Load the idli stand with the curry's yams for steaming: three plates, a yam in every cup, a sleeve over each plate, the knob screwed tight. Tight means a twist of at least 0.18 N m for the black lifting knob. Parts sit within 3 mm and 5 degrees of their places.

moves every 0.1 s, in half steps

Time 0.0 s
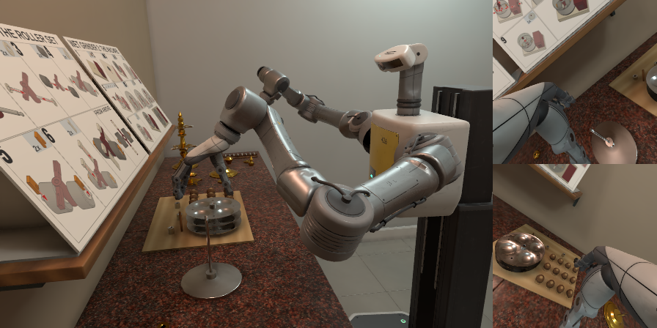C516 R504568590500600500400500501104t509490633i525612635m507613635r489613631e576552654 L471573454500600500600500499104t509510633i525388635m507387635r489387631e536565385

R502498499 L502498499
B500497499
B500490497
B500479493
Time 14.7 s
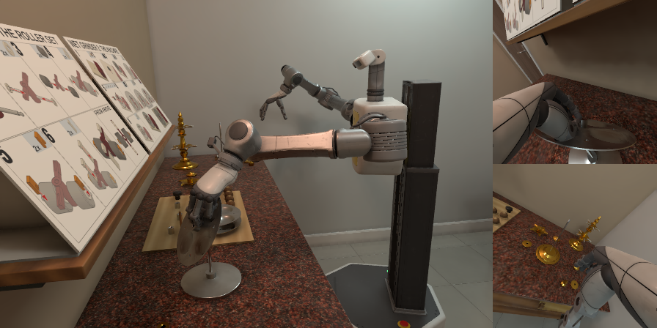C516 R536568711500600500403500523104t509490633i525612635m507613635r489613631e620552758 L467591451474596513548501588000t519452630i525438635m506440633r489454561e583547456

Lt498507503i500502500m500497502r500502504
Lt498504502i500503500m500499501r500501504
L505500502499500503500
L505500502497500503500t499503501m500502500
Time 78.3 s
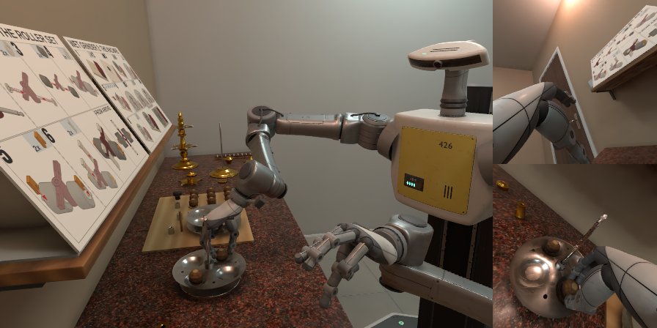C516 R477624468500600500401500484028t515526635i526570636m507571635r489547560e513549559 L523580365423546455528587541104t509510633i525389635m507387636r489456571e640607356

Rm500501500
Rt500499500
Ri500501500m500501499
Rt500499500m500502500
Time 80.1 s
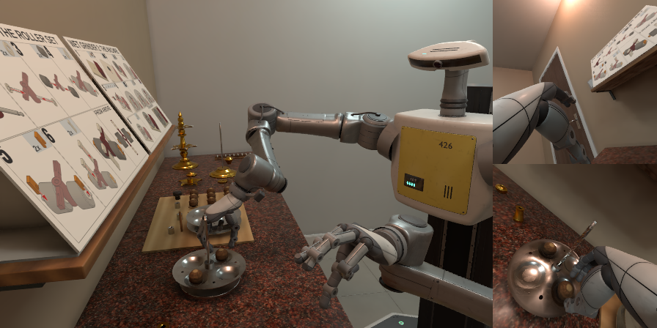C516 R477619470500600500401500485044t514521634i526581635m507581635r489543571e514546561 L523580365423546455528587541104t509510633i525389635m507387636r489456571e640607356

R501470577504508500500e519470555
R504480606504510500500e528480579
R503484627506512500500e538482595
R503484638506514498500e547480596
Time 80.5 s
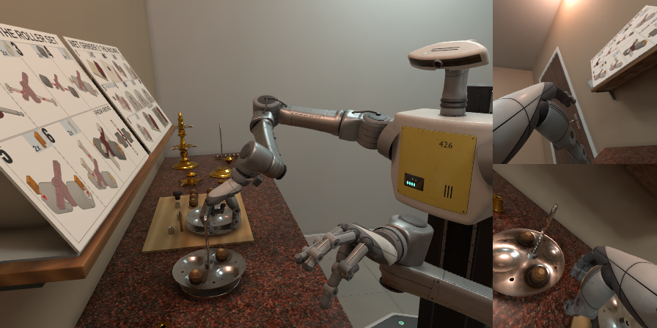C516 R477614490500600503400500491048t513519634i526582635m507582635r489543571e520540577 L523580366423546455528587541104t509510633i525389635m507387636r489456571e641607356

R504488642506516498500e554482597
R504490642506516500500e560486595
R504492640506514500500e565482587
R504494640506514500500
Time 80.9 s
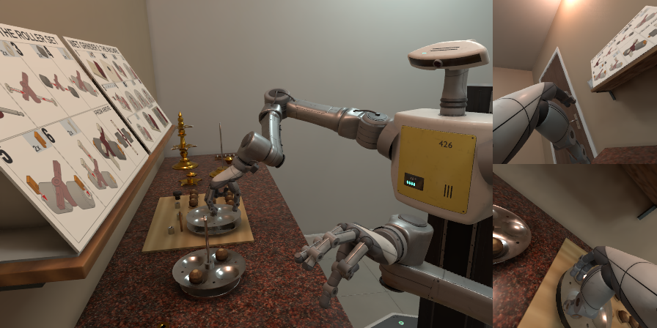C516 R478612519500600506400500502048t513519634i526582635m507582635r489543571e533536597 L523580366423546455528587541104t509510633i525389635m507387636r489456571e641607356

R504496640506514500500
R504500640506516500500
R504504642508516499500
R504504635506514500500
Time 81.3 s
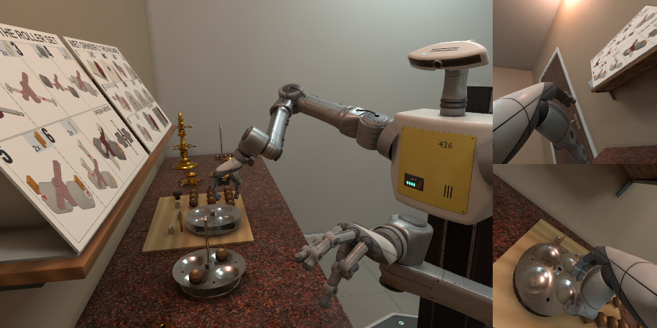C516 R478612548502599510401500512048t513519634i526582635m507582635r489543571e549534612 L523580366423546455528587541104t509510633i525389635m507387636r489456571e640607356

R504506629506514500500
R503516608506512500500
R505530580504508500500
R503536548502506499500
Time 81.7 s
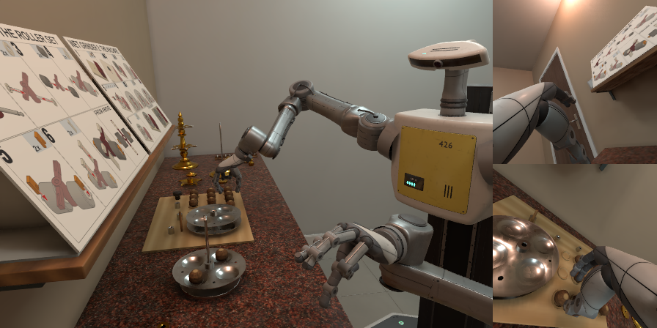C516 R479616570503599513402500520048t513519634i526582635m507582635r489543571e560532619 L523580366423546455528587541104t509510633i525389635m507387636r489456571e640607356

R502534523
R502522506
R502508499
hold
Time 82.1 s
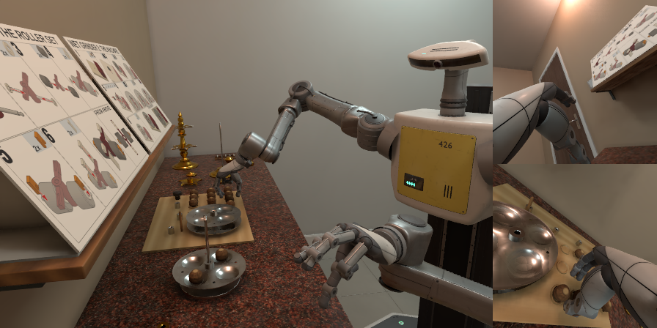C516 R479621574504599513402501522048t513519634i526582635m507582635r489543571e560533619 L522580366423546455528587541104t509510633i525389635m507387636r489456571e640607356

hold
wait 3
R503496497
hold
hold
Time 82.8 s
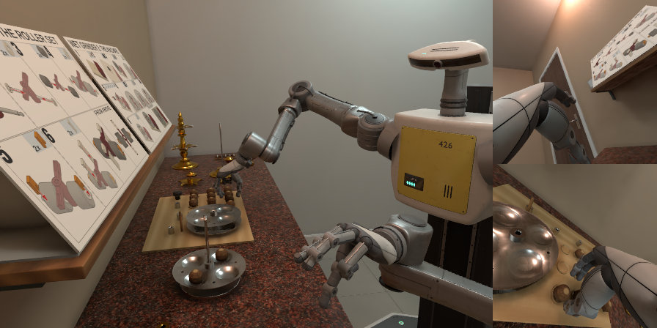C516 R479621573503599513402500522048t513519634i526582635m507582635r489543571e560533619 L522580366423546455528587541104t509510633i525389635m507387636r489456571e640607356

R502498499
hold
R502502499
R504510499501500502500
R504522500t501505500i500497500m500497500
R503532503t501506500i500496500m500495500
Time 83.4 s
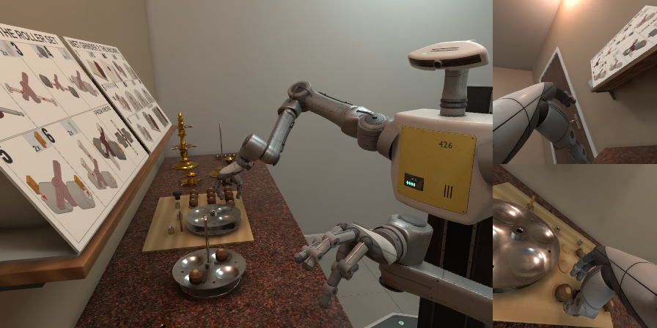C516 R479624573503599514402500522046t513520634i526582635m507582635r489543571e559534619 L522580366423546455528587541104t509510633i525389635m507387636r489456571e640607356

R504534505t501506500
R504528505t501505500i500496500m500495500
R504516500t501504500i500496500m500495500
Rt501504500m500495500
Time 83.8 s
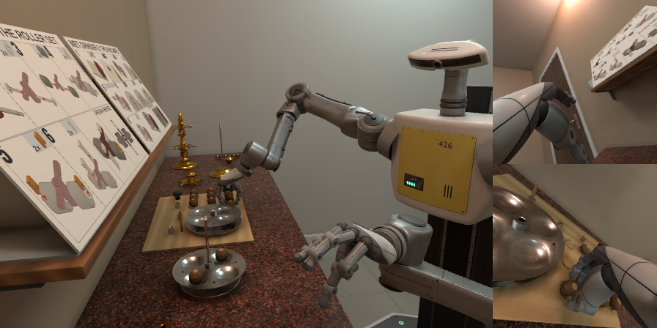C516 R479630574503599514402500522033t515527634i526576635m507575635r489543571e557535618 L522580366423546455528587541104t509510633i525389635m507387636r489456571e640607356

R502498499t501504500i500496500m500495500
Rt501504500m500498500
Rt500499500i500497501m500501500
Ri499499501m500501500
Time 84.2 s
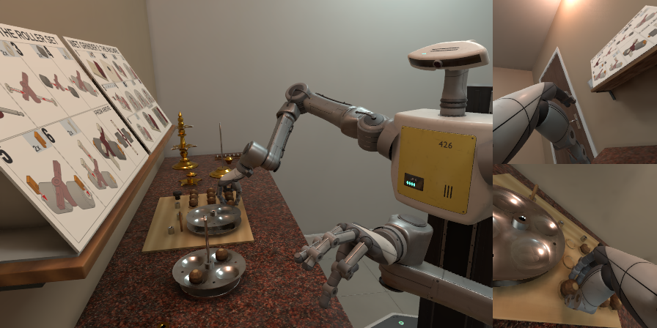C516 R479630574503599514402500522030t515527635i526573636m507573636r489543571e557535618 L522580366423546455528587541104t509510633i525389635m507387636r489456571e640607356

Rt500505499i499499500m500496499
Rt501511498i499497499m499494499r500500497
Rt501508499i500498499m499496499
Rt500508499i500497499m500496499r500500497
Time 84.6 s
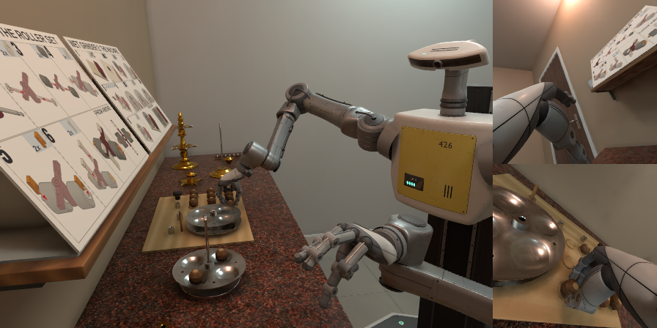C516 R479630574503599514402500522027t515529634i525573636m507572636r489544569e557535618 L522580366423546455528587541104t509510633i525389635m507387636r489456571e640607356

Rt500508498r500500497
R502492499t500508498m500495498r500500497
R502482499t500508498r500500497
R502460495t500507498r500501497
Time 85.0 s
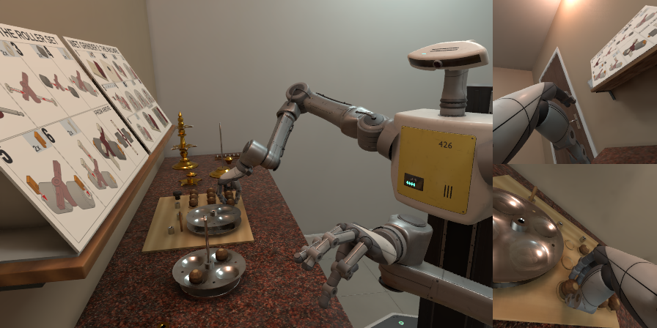C516 R479628574503599514402500522027t515529634i526573635m507572635r489544565e557535619 L522580366423546455528587541104t509510633i525389635m507387636r489456571e640607356

R504436488500498500500t500508498r500501497
R505422468500492500500t500508498
R505420440500484500500t500508498r500501498
R504428409500478500500t500508498
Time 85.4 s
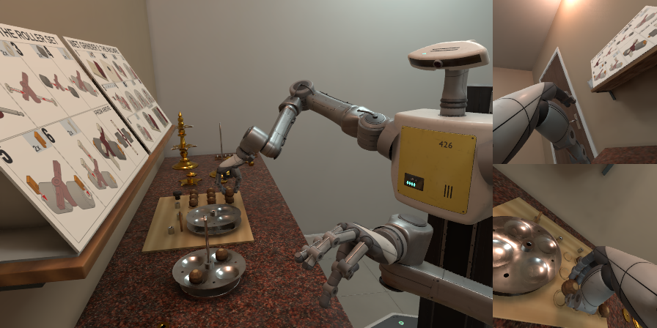C516 R480613565502599514401500514027t515529634i526572635m507572635r489545562e560532619 L523580366423546455528587541104t509510633i525389635m507387636r489456571e640607356

R504440385500472500500t500508498r500501499
R505448372500470500500t500508498r500501499e443500462
R507452367500468500500t500508498e437496453
R507452367500468500500t500508498
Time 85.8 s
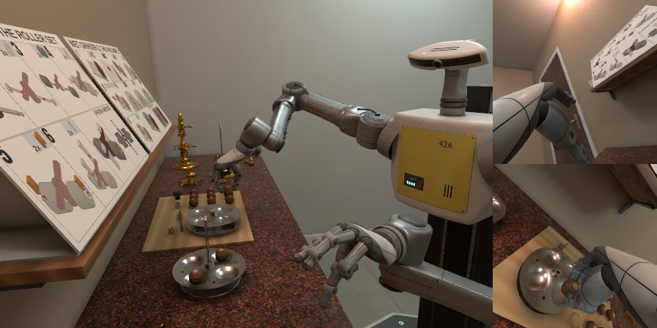C516 R480603540499599514400500493027t515529634i526573635m507572635r489546561e550532613 L522580366423546455528587541104t509510633i525389635m507387636r489456571e640607356

R508456369500468500500t499508498
R508456369500468500500t499508498
R508458369500468500500t499509498
R507460365498466501500t499509498e438488421
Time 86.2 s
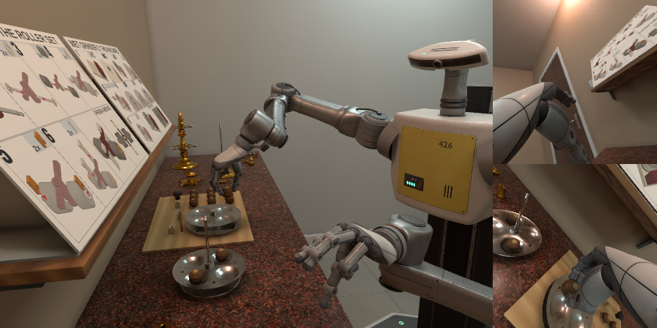C516 R481594513496599514404500471027t515529634i526573635m507572635r489546560e537531600 L522580366423546455528587541104t509510633i525389635m507387636r489456571e640607356

R507462365498466501500t499509498i499497499m500495498
R507462367498468501500t499510498i499496499m500494498
R507464367500468500500t499511498
R505468367500468500500t499511497m500493498e454488400
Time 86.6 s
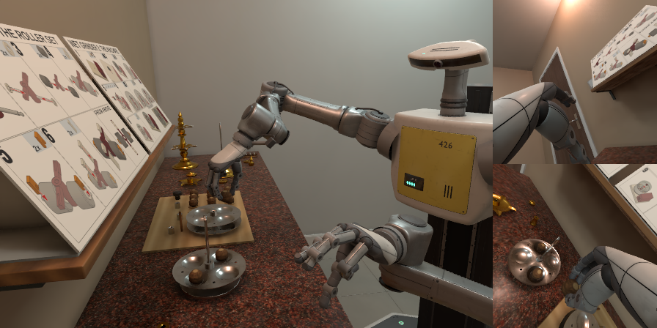C516 R481587485493599513414500449026t515530634i525572635m507572635r489546560e526529582 L523580366423546455528587541104t509510633i525389635m507387636r489456571e640607356

R507468365498466501500t499511497
R508472369498468501500t499511497
R506478376498468501500t499511497
R505496393498474501500t499511497
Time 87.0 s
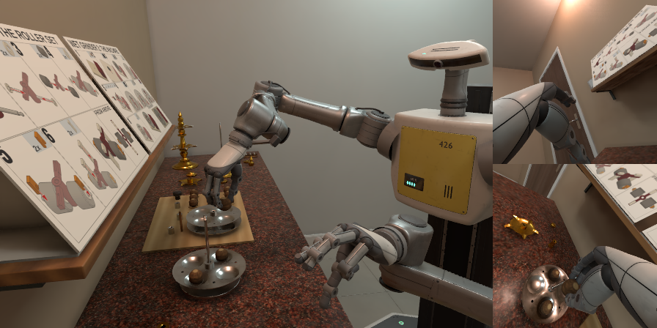C516 R482583458490599511428501431026t515530634i525572635m507572636r489546560e519527562 L523580365423546455528587542104t509510633i525389635m507387636r489456571e640607356

R503522418496480501500t499511497e481516432
R502554448496486501500t499511497
R502580476498492501500t499511497
R502598493t499511497
